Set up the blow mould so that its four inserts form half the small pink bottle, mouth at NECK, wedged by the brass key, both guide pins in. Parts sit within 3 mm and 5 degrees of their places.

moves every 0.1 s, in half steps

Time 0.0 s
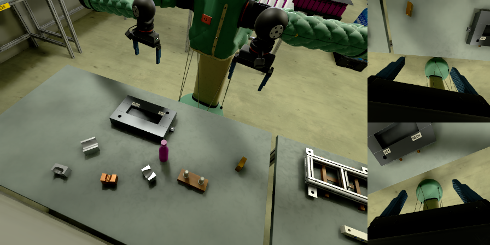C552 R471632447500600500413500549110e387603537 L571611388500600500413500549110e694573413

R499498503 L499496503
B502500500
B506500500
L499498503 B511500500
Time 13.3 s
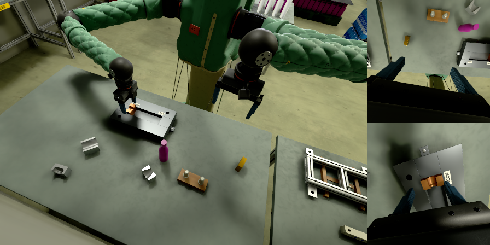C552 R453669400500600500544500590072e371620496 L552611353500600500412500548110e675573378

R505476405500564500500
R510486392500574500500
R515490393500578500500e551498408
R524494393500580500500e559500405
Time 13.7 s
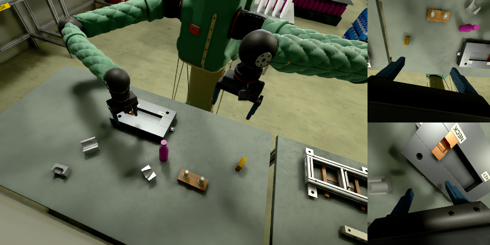C552 R454666377500600501583499555077e380619479 L552611353500600500413500548110e674573378

R531494395498580501500
R538496396498580501500
R542498397498580501500
R550500400498578501500
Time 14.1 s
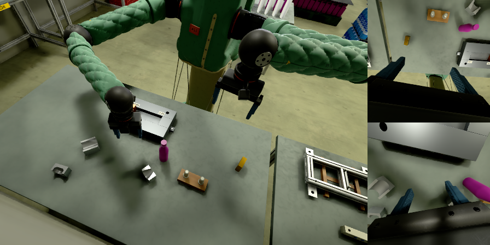C552 R462665354501600501600499499077e394620460 L552611353500600500413500548110e674573378

R556500404498578501500
R562504412498578501500
R564508418498578501500
R556516432498568501500
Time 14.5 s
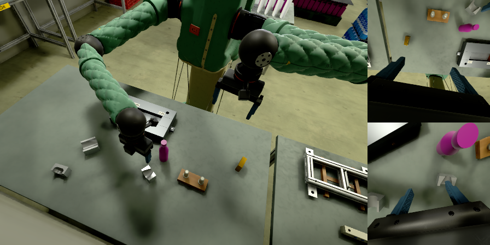C552 R475667333501600501583500444077e411621443 L552611353500600500413500548110e674573378

R549524446498554501500
R531528466498534501500
R515524483498516501500
R505514496498506501500
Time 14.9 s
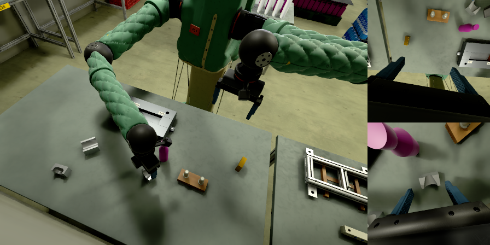C552 R482672325500600501564500423077e421623436 L552611353500600500413500548110e674573378

hold
hold
hold
R499512503
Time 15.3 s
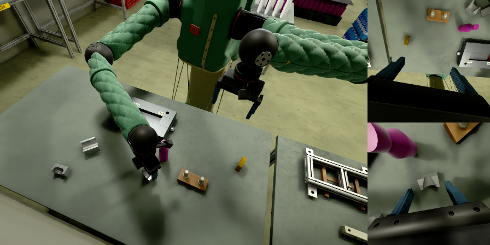C552 R483673324500600500563500422077e421624436 L552611353500600500413500548110e674573378

R499526503
R499534503
R499534503
R500524504
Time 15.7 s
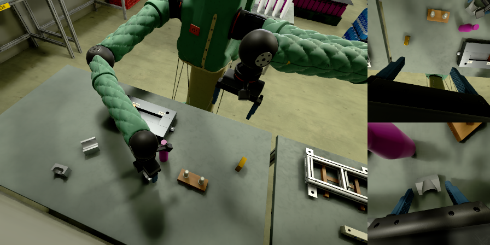C552 R483681324500600500563500422077e422627436 L552611353500600500412500548110e674573378

R502510504
R501502502
hold
hold
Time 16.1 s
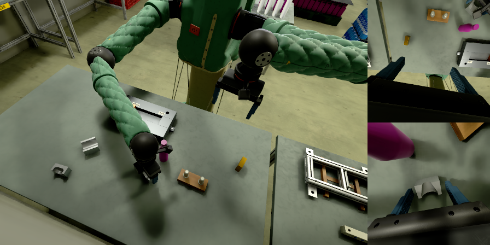C552 R483683324500600500563500422077e422628436 L552611353500600500413500548110e674573378

R499498503500500500460
R499498503500500500460
R499498503500500500460
R500496504498500501460
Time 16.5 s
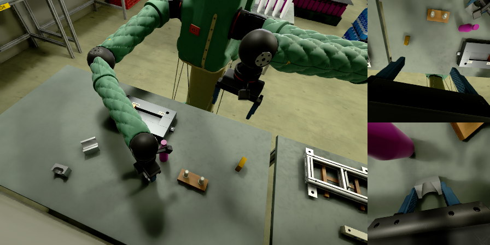C552 R483683324500600500563500423055e422628436 L552611353500600500413500548110e674573378

R500496504498500501490
R499496503500500500490
R499496503500500500490
hold
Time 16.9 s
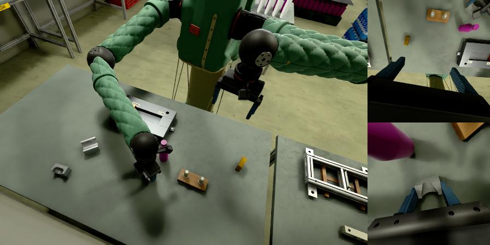C552 R483683324500600500563500422055e422628436 L552611353500600500413500548110e674573378

hold
R499480503499498498500
R498460505499494498500
R492436512500480500500
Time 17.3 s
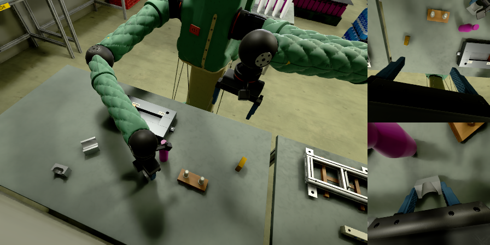C552 R482678325500600500566499425055e421626437 L552611353500600500413500548110e674573378

R486422523500462500500
R468418543500444500500
R453432564500434500500
R444452581500428500500
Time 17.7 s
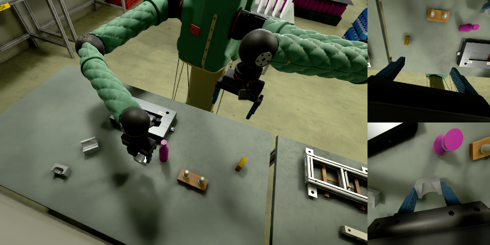C552 R475662335500600499592500460055e411618442 L552611353500600500413500548110e674573378

R443470594500424500500
R450484600502426499500
R455488607503424501500
R463492610501424502500
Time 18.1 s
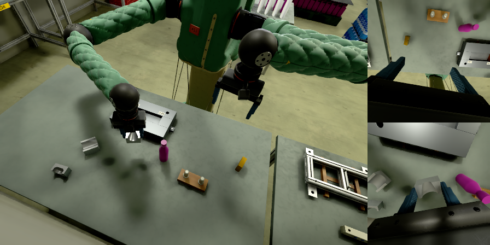C552 R465659356500600499599501515055e394616458 L552611353500600500412500548110e674573378

R470494612500424500500
R478500617502422499500
R486504614502424499500
R496508612502426499500
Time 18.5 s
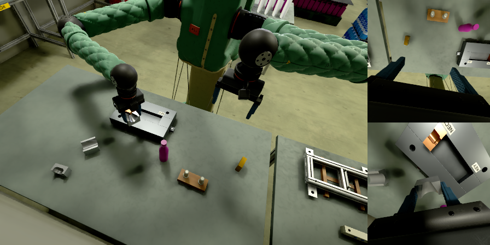C552 R461660381500600499575501567055e381616476 L552611353500600500413500548110e674573378

R504514611502426499500
R508522594502436499500
R507530575502448499500
R504532546500468500500
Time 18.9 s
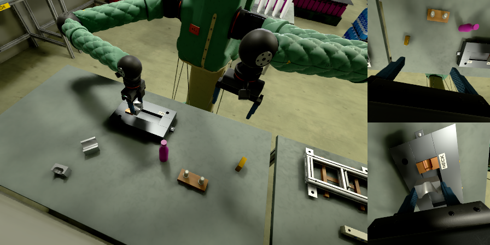C552 R462665399500600500539500592055e375619488 L552611353500600500412500548110e674573378

R502528525500484500500
R500516511
R500502504
hold
hold
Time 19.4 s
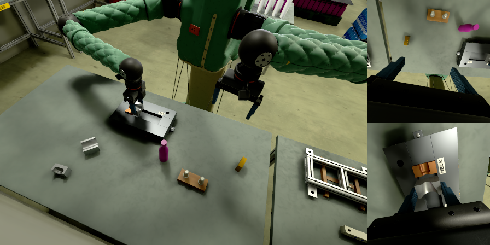C552 R462669400500600500536500593055e374621491 L552611353500600500413500548110e674573378

R500498504
R496502506501500502500
R495506504
R495506504
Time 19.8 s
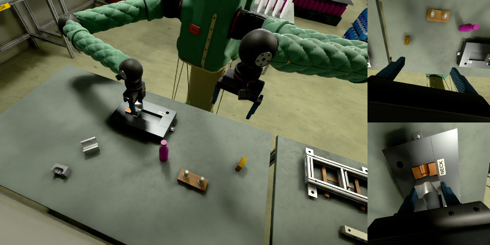C552 R462670401499600500536500593055e374621491 L552611353500600500413500548110e674573378

R495506504
R497506503
R497506503
R497506503
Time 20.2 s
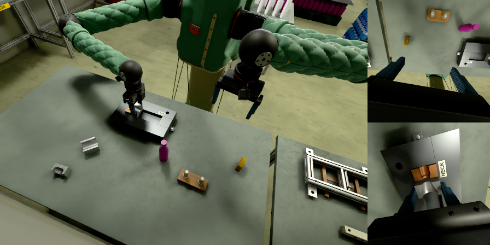C552 R461672401499600500536500593055e374622491 L552611353500600500413500548110e674573378

R497506503
R500506504
R500506504
R497506503
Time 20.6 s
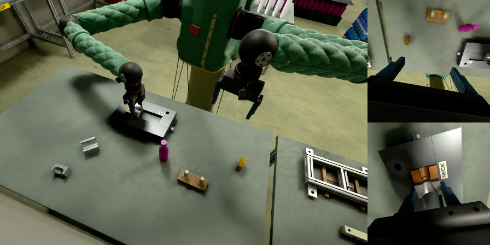C552 R461674401499600500536500593055e374623492 L552611353500600500413500548110e674573378

R497506503
R497506503
R497506503
R497506503
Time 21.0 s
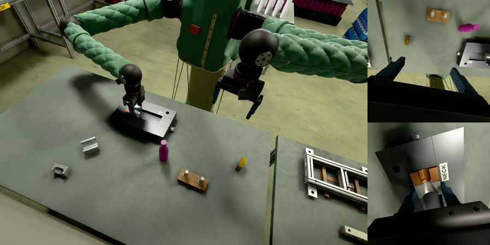C552 R460676401499600500536500593055e374624492 L552611353500600500413500548110e674573378

R497502503
hold
hold
R499500503500500500515
R499498503
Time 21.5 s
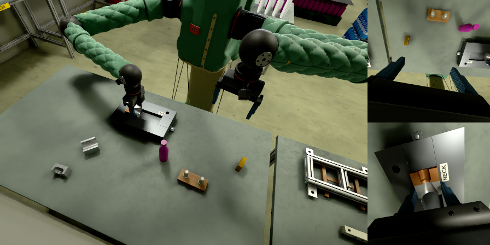C552 R460677401500600500536500593057e374625493 L552611353500600500413500548110e674573378

hold
hold
hold
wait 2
R500482504
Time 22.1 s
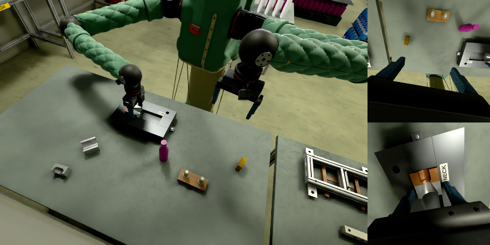C552 R460677401499600500536500593070e374625493 L552611353500600500413500548110e674573378

R496466502500498500500
R487456490500492500500
R472456475500486500506
R452468450500476500500
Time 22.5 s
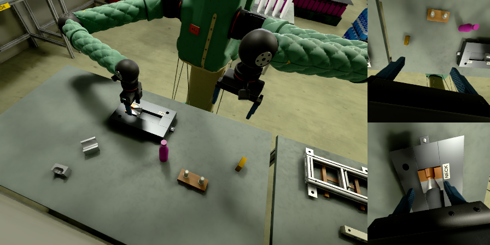C552 R457669398499600500530500595070e373621492 L552611353500600500413500548110e674573378

R433480430500464500500
R425488421500458500500e508482477
R421492418497456499500
R418494415497456499500
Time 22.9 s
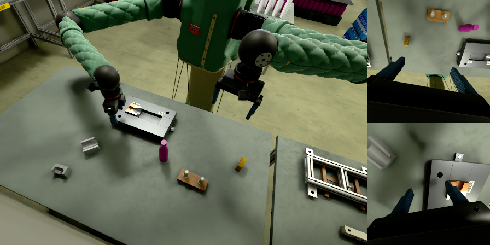C552 R441666381500600500501500600076e374617488 L552611353500600500413500548110e674574378

R418498415498456501500
R421502418498456501500
R423508421498456501500
R434516434498460501500
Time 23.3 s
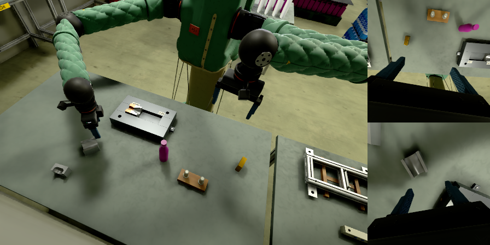C552 R424667363501600500468500595076e378616481 L552611353500600500413500548110e674573378

R449524449498468501500
R468528470499480503500
R485524484
R494514496498498501500
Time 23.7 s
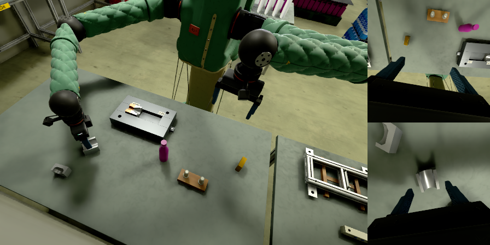C552 R417673355500600501453500588076e381617477 L552611353500600500413500548110e675573378

hold
hold
hold
R499514503
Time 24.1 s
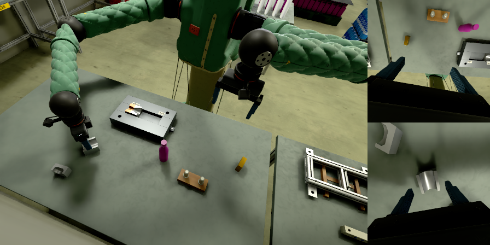C552 R416673355500600500453500588076e381618477 L552611353500600500413500548110e675573378

R501528502
R501536502
R499532503
R500524504
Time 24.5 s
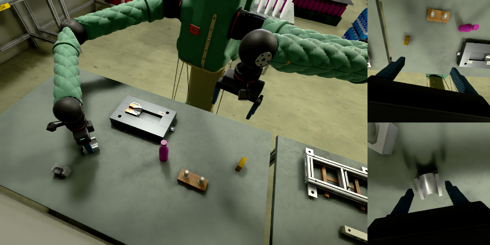C552 R416681355500600500453500588076e381621477 L552611353500600500413500548110e675573378

R500512504
hold
R499498503
R501498502
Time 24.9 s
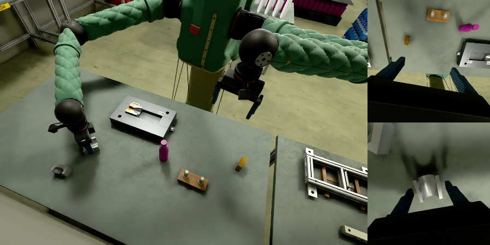C552 R416682355500600500453500588076e381622477 L552611353500600500413500548110e675573378

hold
hold
hold
R499498503500500500460
R499498503500500500460
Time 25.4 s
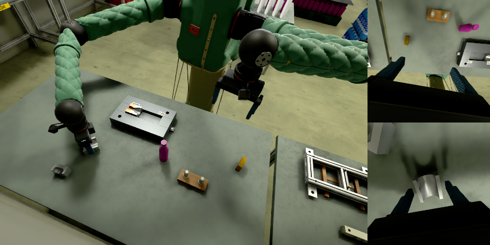C552 R416683355500600500453500588073e381622477 L552611353500600500413500548110e675573378

R499498503500500500460
R499498503500500500460
R499498503500500500490
R499498503500500500490
R499498503500500500490
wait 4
R501482502
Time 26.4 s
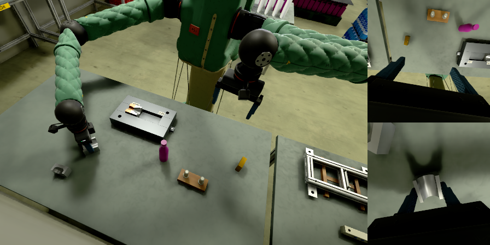C552 R416683355500600500453500588055e381622477 L552611353500600500413500548110e674573378

R502462504500502500500
R507436508500508500500
R518420517500516500500
R536418531500526500500
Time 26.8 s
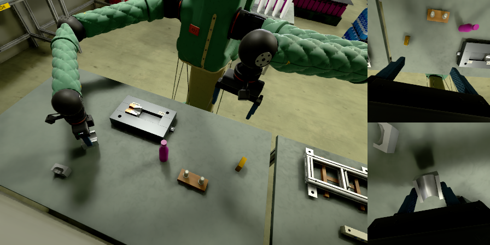C552 R419669357500600500461500592055e380617478 L552611353500600500413500548110e675573378

R557428546500532500500
R576450560500534500500
R591468569500536500500
R594484572501536497500e499504503
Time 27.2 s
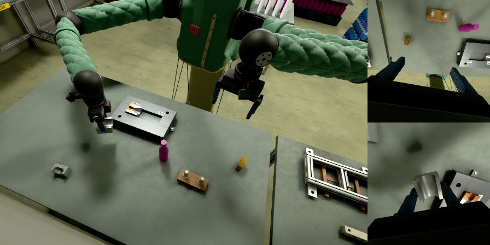C552 R436660369499600500487500599055e378614481 L552611353500600500412500548110e675573378

R597490575501536497500e499504503
R597494575500534500500
R599500574500536500500
R593504570501536497500
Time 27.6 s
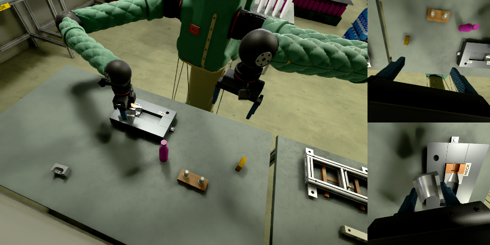C552 R457660385499600499513501599055e377615482 L552611353500600500413500548110e675573378

R591510569501534497500
R576520560502530499500
R557530544500524500500
R535532529500516500500
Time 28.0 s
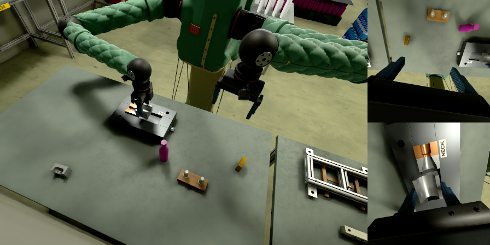C552 R472666395499600500533501594055e379619480 L552611353500600500413500548110e674573378

R517526515
R506514509
hold
R501496502499502498500
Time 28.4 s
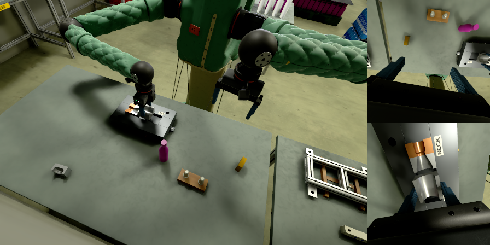C552 R473669396500600500535500594055e379621480 L552611353500600500413500548110e674573378

R501496502
R499496503500500500500
hold
R497500503
R495504504
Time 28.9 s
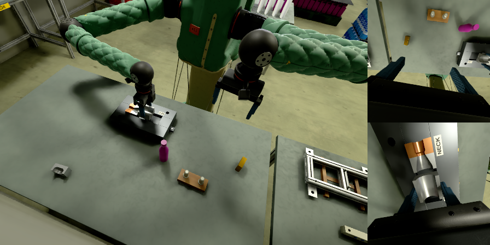C552 R473669396500600500535500594055e379622480 L552611353500600500413500548110e674573378

R495506504
R495504504
R496504506
R498504505
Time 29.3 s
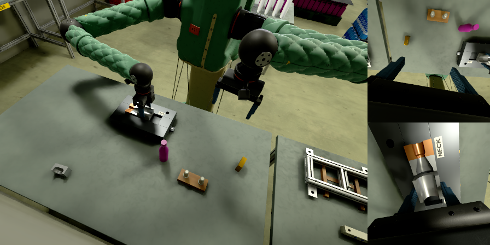C552 R472671397500600500535500594055e379623481 L552611353500600500413500548110e674573378

R497506503
R497508503
R497508503
R499506503
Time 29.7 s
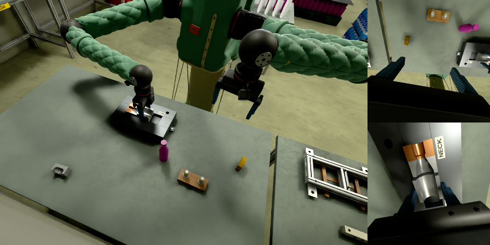C552 R472673397500600500535500594055e379624482 L552611353500600500413500548110e674573378

R497506503
R498504505
R498504505
R497506503
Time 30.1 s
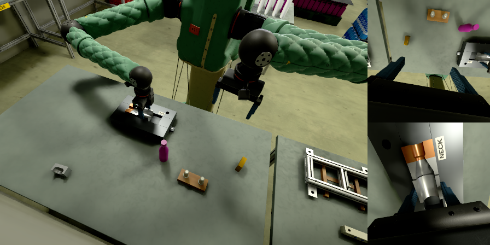C552 R471675397500600500535500594055e379625483 L552611353500600500413500548110e674573378

R497506503
R497504503
hold
hold
R499500503500500500515
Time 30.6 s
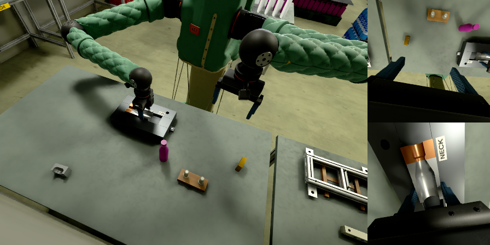C552 R471676397500600500535500594055e379626483 L552611353500600500412500548110e674573378

R499498503
hold
hold
hold
hold
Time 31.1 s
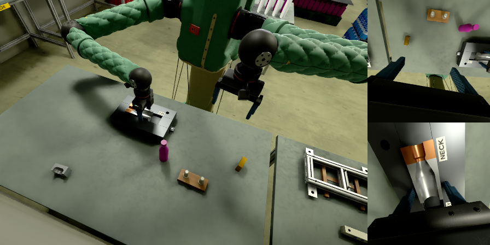C552 R471677397500600500535500594070e379626483 L552611353500600500413500548110e674573378

hold
R500480504 L506510500500510500496
R496462500500498500500 L517526495500524500487
R481452484500488500500 L533546486500544500500
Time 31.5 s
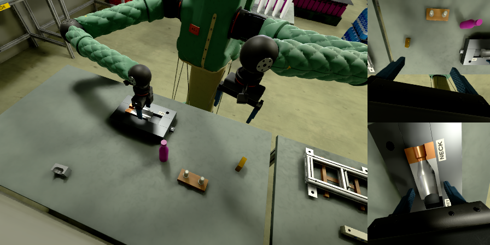C552 R470672396500600500534500594070e378624483 L555615352500600500420500559100e676575379

R462452466500476500506e498470494 L544562482500562500476
R440464442500462500500e500474494 L546576481500570500500
R416476422500448500500e503480490 L548582480498574501491
R406486413500440500500e507484484 L547584479498574501500
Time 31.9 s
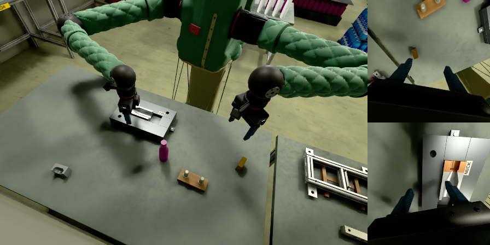C552 R456665382500600501502499600076e378617482 L565632346500600500460500592077e685585383

R404492412498440501500 L547584479500574500500
R403494410498440501500 L550584480500576500500e526534517
R403494410498440501500 L552582479497576499500e525528518
R406494411498440501500 L552578479498574501500e519526516
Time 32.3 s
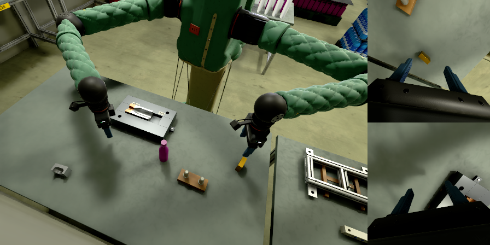C552 R435664362500600501458500591076e380614478 L576651341500600500517500599077e692593388

R403498410498438501500 L550582480500574500497
R406500411498440501500 L535574486500564500497
R403504410498438501500 L523570493498554501497
R403506410499438503500 L509554496498534501500
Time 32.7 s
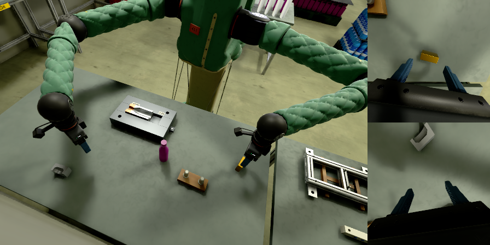C552 R414665343501600501422500563076e386612468 L583668338500600501557500582074e697598392

R407510415497440503500 L504536500499516498500
R421518428496446502500 L501514502
R436526444498454501500 L500500504498500501500
R459530463499470503500
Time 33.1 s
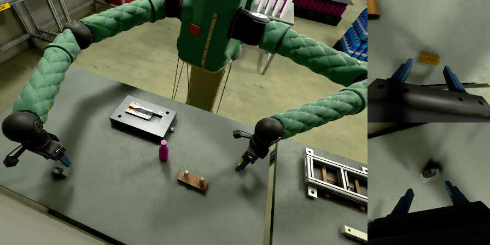C552 R398670328501600501405501530076e396612456 L583672338500600500560500580074e697600392

R480526482497486503500
R491514495 L499496503
hold
hold
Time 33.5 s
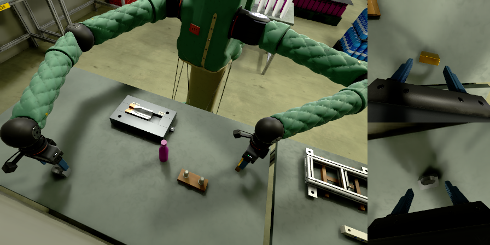C552 R397673326500600500404500526076e398613454 L583671338500600500560500580074e697600392

R502498504500500500500
hold
hold
L497494503
L498492505
